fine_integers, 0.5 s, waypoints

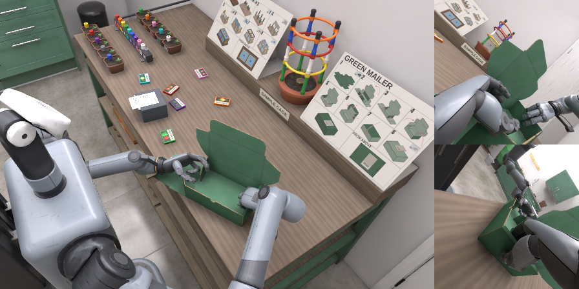R 551 -112 843, 25 22 -94, -48 87 8, 8, tips 17 40 122, 25 64 123, 6 65 123, -14 43 57. L 454 79 878, 29 -96 -2, -95 -28 -14, 49, tips 20 -15 124, 27 -81 125, 6 -81 124, -13 -41 65. Base. Camera 144 -531 1819, 35 56 -75, 86 -51 2
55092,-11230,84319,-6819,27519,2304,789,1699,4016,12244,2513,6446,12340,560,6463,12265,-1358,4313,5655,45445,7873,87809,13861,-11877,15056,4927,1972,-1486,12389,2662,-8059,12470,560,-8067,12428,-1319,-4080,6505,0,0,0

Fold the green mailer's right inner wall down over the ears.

55120,-11137,84330,-7066,27682,4100,0,1803,4872,11926,2499,6390,12320,560,6395,12229,-1338,4278,5738,45698,7928,87139,13861,-11693,15015,5070,1737,-1292,12366,2650,-8036,12472,560,-8154,12428,-1321,-4079,6516,-3,0,-5
